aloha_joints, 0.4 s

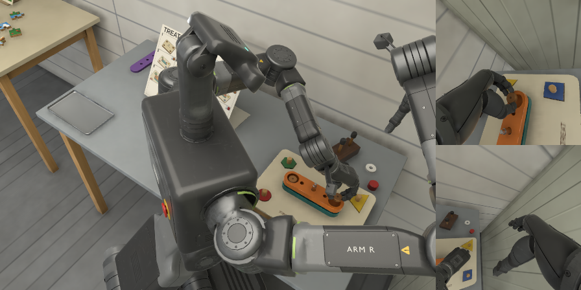R joints 115 34 -73 102 -99 101 -114, 453 -115 459, 0 1 -100, 100 0 0, 96, tips 15 -12 123, 21 106 124, 4 106 125, -13 107 122, -28 104 102. L joints 84 13 -101 111 41 -78 89, 403 -66 116, 0 0 -100, -95 30 0, 22, tips 15 -28 124, 24 -65 125, 7 -65 125, -10 -41 61, -21 -40 55. Torso joints 325. Base. Camera -139 -474 1010, 23 61 -76, 94 -35 1
[1.465, 0.230, -1.759, 1.935, 0.722, -1.361, 1.554, 0.23, 0.015, -0.028, 0.124, 0.024, -0.065, 0.125, 0.007, -0.065, 0.125, -0.010, -0.041, 0.061, -0.021, -0.040, 0.055, 2.008, 0.597, -1.279, 1.786, -1.724, 1.764, -1.992, 1.00, 0.015, -0.012, 0.123, 0.021, 0.106, 0.124, 0.004, 0.106, 0.125, -0.013, 0.107, 0.122, -0.028, 0.104, 0.102, 0.325, 0.000, 0.000, 0.000]

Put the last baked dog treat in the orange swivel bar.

[1.466, 0.231, -1.758, 1.936, 0.723, -1.362, 1.554, 0.07, 0.017, -0.033, 0.123, 0.023, -0.063, 0.125, 0.007, -0.063, 0.124, -0.010, -0.041, 0.060, -0.021, -0.040, 0.056, 2.009, 0.597, -1.279, 1.788, -1.723, 1.765, -1.991, 1.00, 0.015, -0.012, 0.123, 0.021, 0.106, 0.124, 0.004, 0.106, 0.125, -0.013, 0.107, 0.122, -0.028, 0.104, 0.102, 0.325, 0.000, 0.000, 0.000]
